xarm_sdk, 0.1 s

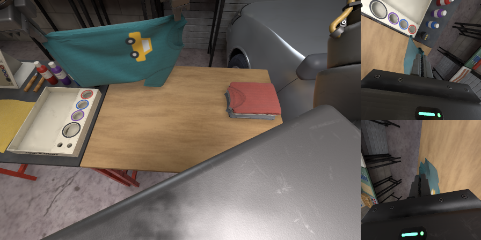R 605 -246 360, 35 -20 -92, -92 9 -37, 4. L 666 143 359, 37 -6 -93, 91 -19 37, 4. Base. Head -25 60. Camera 112 -28 634, 45 -21 -87, -42 -91 0
right.set_servo_cartesian([605.0, -246.1, 359.8, -157.8, -8.7, -99.4])
right.set_gripper_position(29)
left.set_servo_cartesian([666.2, 143.4, 359.4, 158.1, -1.0, 78.5])
left.set_gripper_position(27)
base.move(0.0, 0.0, 0.0)
head.move(-25.1, 60.0)

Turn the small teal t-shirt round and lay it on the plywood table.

right.set_servo_cartesian([603.5, -247.7, 360.6, -157.7, -8.6, -99.5])
right.set_gripper_position(0)
left.set_servo_cartesian([665.2, 142.6, 360.4, 158.0, -1.2, 78.5])
left.set_gripper_position(0)
base.move(-18.8, 0.9, -6.2)
